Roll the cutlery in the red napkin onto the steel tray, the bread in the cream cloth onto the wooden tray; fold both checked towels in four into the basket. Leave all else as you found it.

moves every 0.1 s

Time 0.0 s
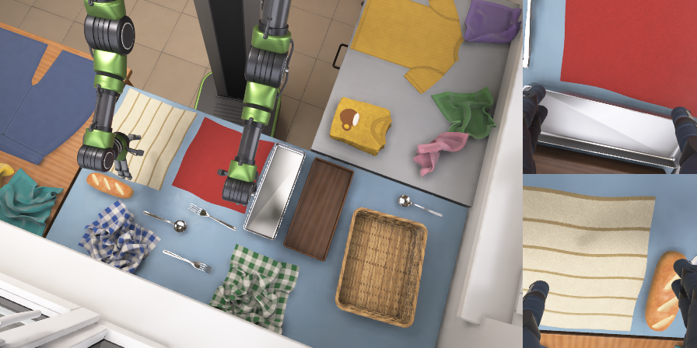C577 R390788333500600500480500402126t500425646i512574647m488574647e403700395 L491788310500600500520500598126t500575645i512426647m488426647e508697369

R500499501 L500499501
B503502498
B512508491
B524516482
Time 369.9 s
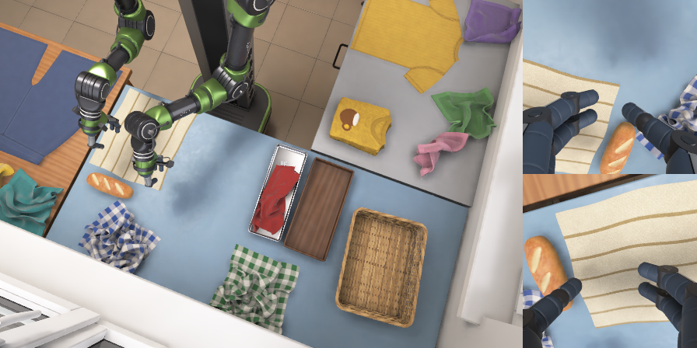C577 R368785348497600492548509587061t500461646i512539647m488539647e395762449 L414783316497600492485492402025t500522645i512480647m488480647e479759391

R492510447502500499500t500493500i500507500m500507500
R492510447t500496500i500503500m500503500
R493510448502500499500t500493500i500507500m500507500
R494511451t500496500i500504500m500504500
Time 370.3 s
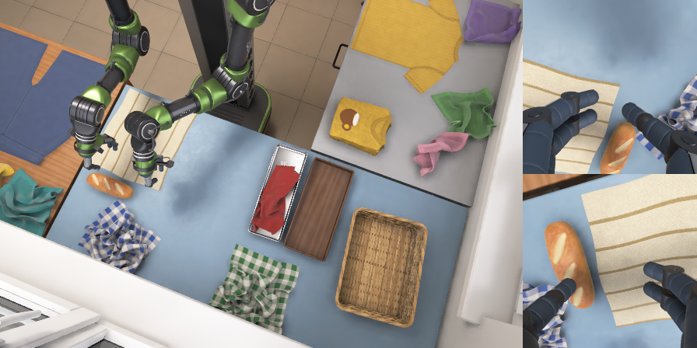C577 R366789331498600494548506588073t500454646i512544647m488544647e391761432 L414783316497600492485492402025t500522645i512480647m488480647e479759391

R495512457502499499500t500494500i500506500m500506500
R495513463502499499500
R496513469502498499500t500496500i500504500m500504500
R497514473502498499500i500503500m500503500
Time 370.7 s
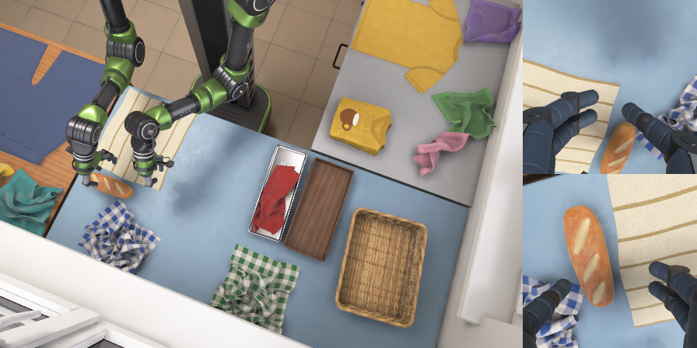C577 R364793319499600497547503588082t500449646i512549647m488549647e389758420 L414783316497600492485492402025t500522645i512480647m488480647e479759391

R497513477502498500500t500498500
R498512480502498500500
R499509485
R499506490501499500500
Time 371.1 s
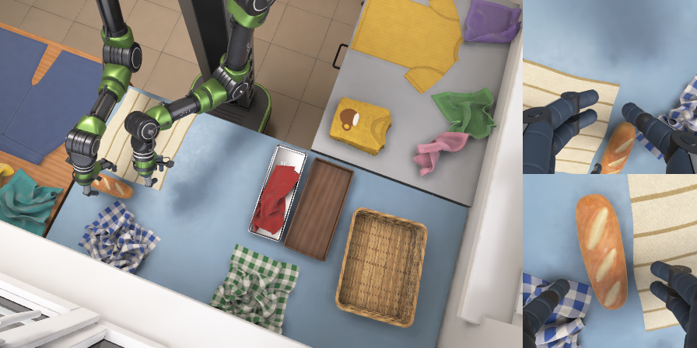C577 R363797313500600500545500589085t500448646i512550647m488550647e388756413 L414783316497600492485492402025t500522645i512480647m488480647e479759391

hold
R500501498
hold
hold
hold
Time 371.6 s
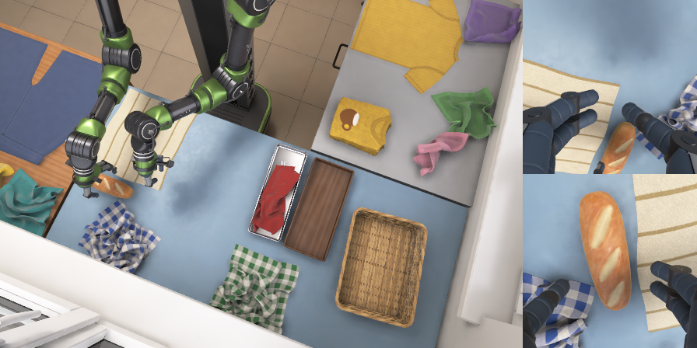C577 R363798312500600500545500589085t500448646i512550647m488550647e387755412 L414783316497600492485492402025t500522645i512480647m488480647e479759391

R500503500500499500500
R500508500500498500500
R500515500500497499500t500504500i500497500m500497500
R500520500500496499500t500503500i500498500m500498500
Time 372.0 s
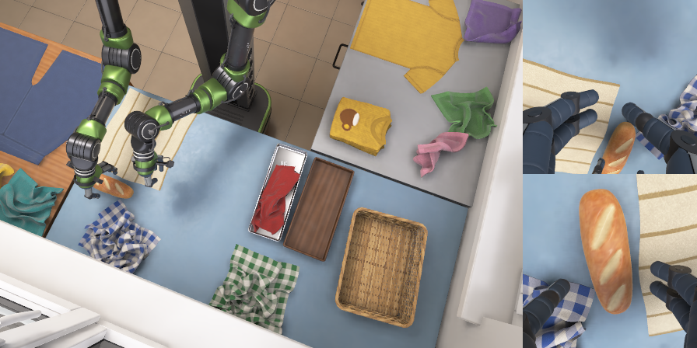C577 R363801312500600500543500590083t500450646i512549647m488549647e387755412 L414783316497600492485492402025t500522645i512480647m488480647e479759391

R500522500500495499500i500497500
R500521500500496500500t500500499i500499500
R501518500t500500499
R501515500t500499500
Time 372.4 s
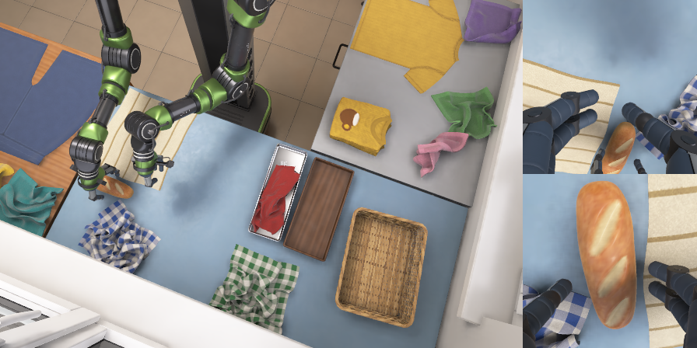C577 R363807311501600500539499592080t500451645i512548647m488549647e387756412 L414783316497600492485492402025t500522645i512480647m488480647e479759391

R501513501t500500501
R501511501t500502501
R500510501t500502500i500499500m500498500
R500508501
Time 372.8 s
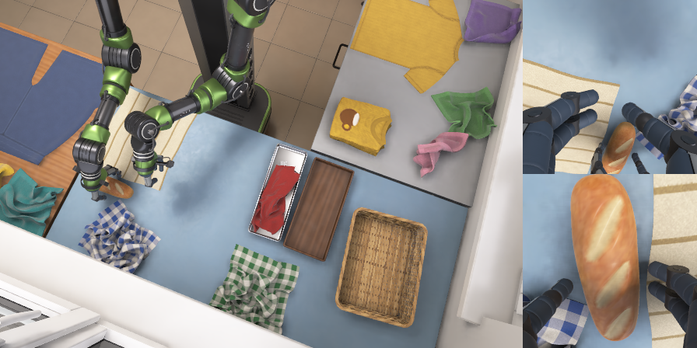C577 R363811311500600500539499592079t500452646i512548647m488548647e387756412 L414783316497600492485492402025t500522645i512480647m488480647e479759391

hold
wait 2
Rt500501500
Rt500504500i500497500m500497500
hold
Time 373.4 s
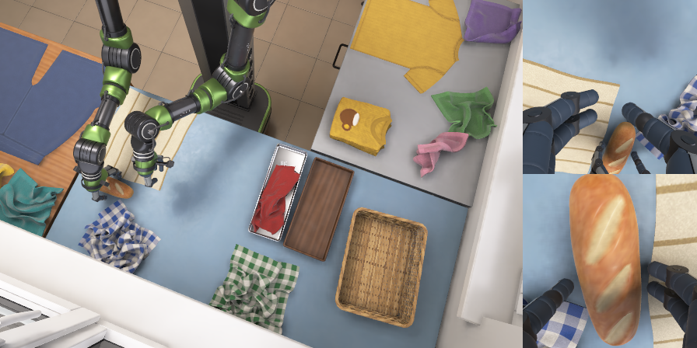C577 R363812311500600500539500592076t500453645i512547647m488547647e387756412 L414783316497600492485492402025t500522645i512480647m488480647e479759391

Ri500498500m500498500
Rt500506500i500495500m500495500
Rt500502500i500499500m500499500
Rt500505500i500496500m500496500
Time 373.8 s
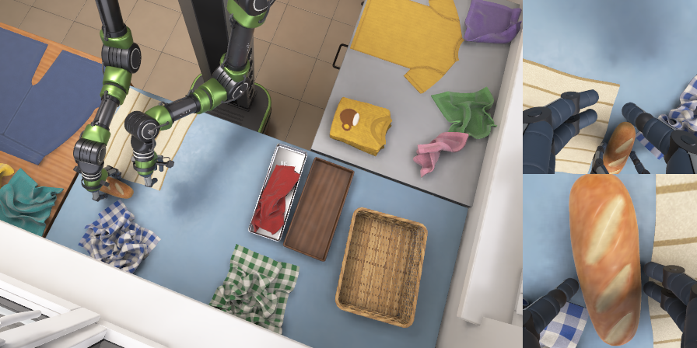C577 R363812311500600500539500592068t500458645i512544647m488543647e387756412 L414783316497600492485492402025t500522645i512480647m488480647e479759391

Rt500501500i500499500m500499500
Rt500505500i500496500m500497500
Rt500508499i500494499m500494499
hold
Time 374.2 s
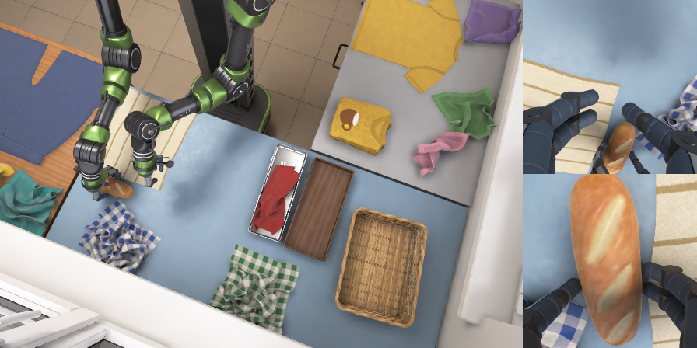C577 R363812311500600500539500592062t500462645i512541646m488540647e387756412 L414783316497600492485492402025t500522645i512480647m488480647e479759391

Rt500507499i500493499m500494499
Rt500505500i500495500m500496500
Rt500503500i500497500m500497500
Rt500502500m500498500
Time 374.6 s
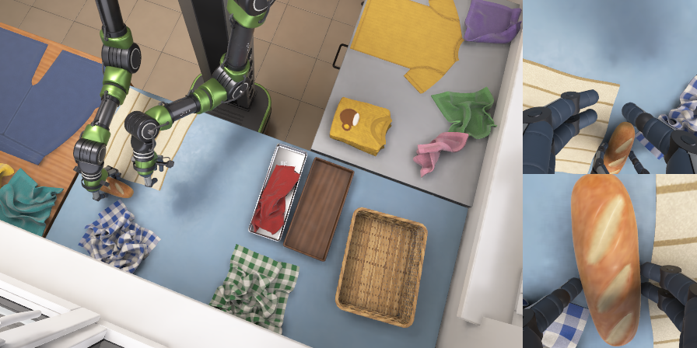C577 R363812311500600500539500592060t500462645i512540646m488539646e387756412 L414783316497600492485492402025t500522645i512480647m488480647e479759391

Rt500501500i500498500m500499500
Ri500499500
Rt500502500i500498500
Rt500506499i500495500m500496500
Rt500507499i500494500m500495500
Rt500508499i500493500m500494500
Rt500508499m500494500
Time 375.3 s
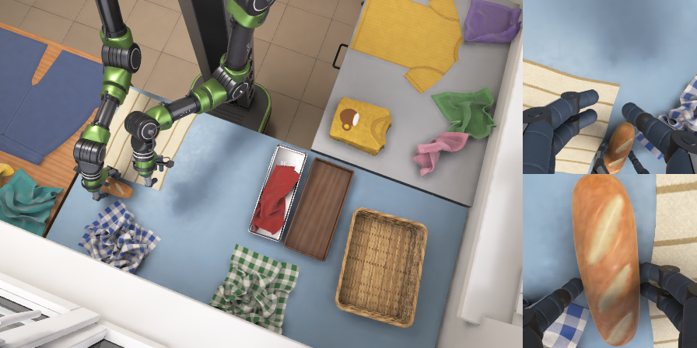C577 R363812311500600500539500592057t500464645i512539647m488538647e387756412 L414783316497600492485492402025t500522645i512480647m488480647e479759391

Rt500508499i500493499m500494499
Rm500494499
hold
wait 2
Rt500508499i500493500m500494500
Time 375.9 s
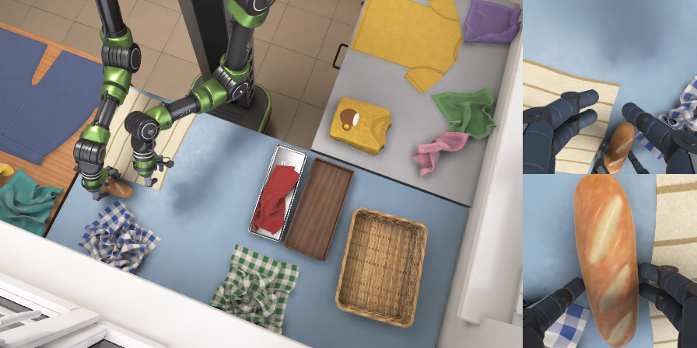C577 R363812311500600500539500592054t500466645i512537646m488536646e387756412 L414783316497600492485492402025t500522645i512480647m488480647e479759391

hold
hold
hold
R501498501
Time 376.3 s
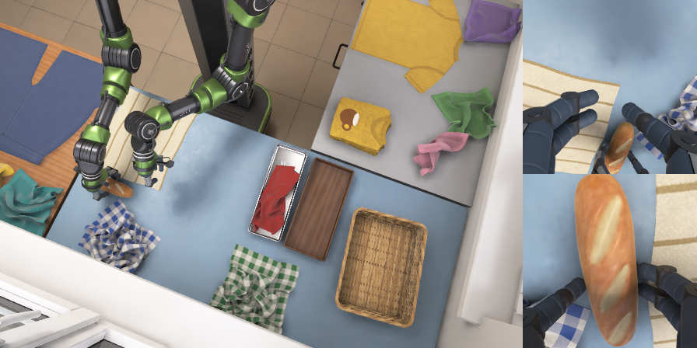C577 R363812311500600500539500592052t500467645i512536647m488536647e387756412 L414783316497600492485492402025t500522645i512480647m488480647e479759391

R501496501
R502494502
R502491502
R502489503
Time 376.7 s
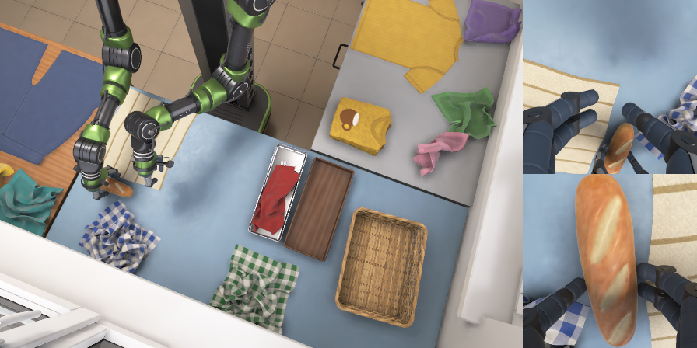C577 R363810312500600500539500592051t500467645i512536647m488535647e387756413 L414783316497600492485492402025t500522645i512480647m488480647e479759391

R502486504t500508499i500493499m500493499
R504486507
R505487510
R509490517
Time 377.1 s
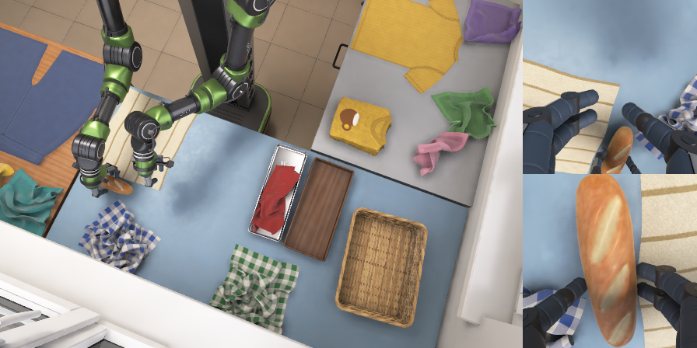C577 R364807313500600500539500592050t500468645i512535647m488535647e388756414 L414783316497600492485492402025t500522645i512480647m488480647e479759391

R512493523
R516496530
R518497534
R520498537
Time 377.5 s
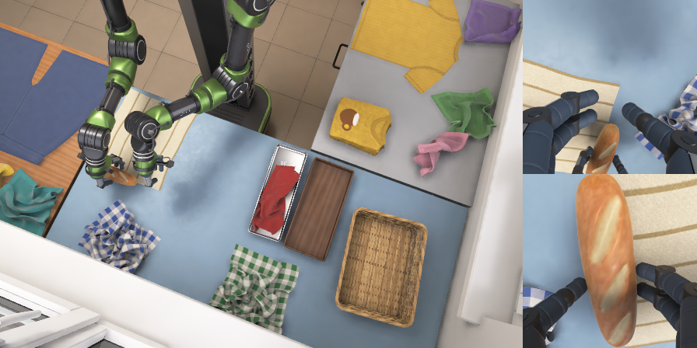C577 R369805322500600500539500592050t500468645i512535647m488534646e390759422 L414783316497600492485492402025t500522645i512480647m488480647e479759391

R520499538
R520499539
R520499539
R520499539
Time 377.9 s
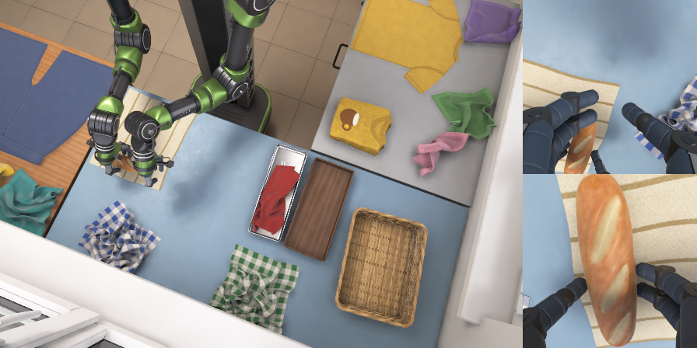C577 R375805334500600500539500592050t500468645i512535647m488534646e393762434 L414783316497600492485492402025t500522645i512480647m488480647e479759391

R520499539
R519500536
R517501533
R514503526
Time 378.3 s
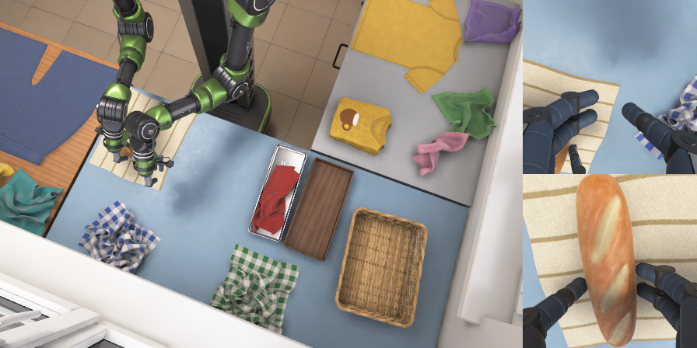C577 R380806344500600500539500592050t500468645i512535647m488534646e394762446 L414783316497600492485492402025t500522645i512480647m488480647e479759391

R511504520
R507506514
R505508510
R504508507
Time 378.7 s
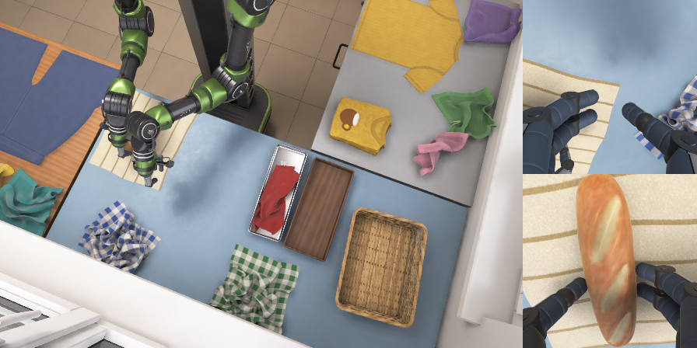C577 R383808350500600500539500592049t500468645i512535647m488534646e394762451 L414783316497600492485492402025t500522645i512480647m488480647e479759391

R503509506
R503508505
R503507504
R502505503
